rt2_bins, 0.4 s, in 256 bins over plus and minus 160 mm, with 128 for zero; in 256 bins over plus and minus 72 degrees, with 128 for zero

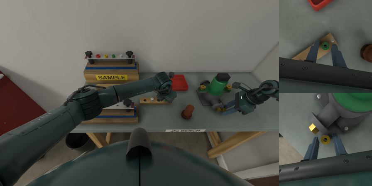R 450 -460 28, 15 29 -95, 87 -49 -1, 35. L 521 -150 32, 28 -26 -92, -71 -70 -2, 32. Base. Head 0 49. Camera 108 0 555, 66 0 -75, 0 -100 0

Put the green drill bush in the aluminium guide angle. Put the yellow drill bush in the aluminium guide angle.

0 127 127 128 128 128 128 173 128 128 128 128 128 128 182 128 128 128 128 128
